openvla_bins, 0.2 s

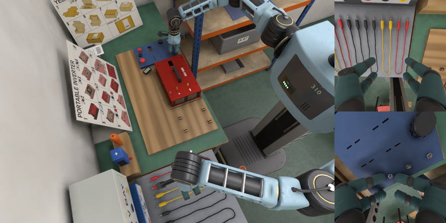R 45 -357 1146, 6 43 90, 16 -89 42, 16, tips 19 -16 109, 19 16 109, -19 16 109, -19 -16 109. L 60 234 677, 6 44 90, -37 -82 43, 60, tips 19 38 131, 19 -38 131, -19 -38 131, -19 37 131. Base. Camera 896, -6 -43 -90

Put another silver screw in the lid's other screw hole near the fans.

128 128 128 128 128 128 13 128 132 128 128 124 128 128 124 128 128 132 128 128 128 128 128 128 128 137 128 128 128 128 128 128 128 128 128 128 128 128 128 128 128
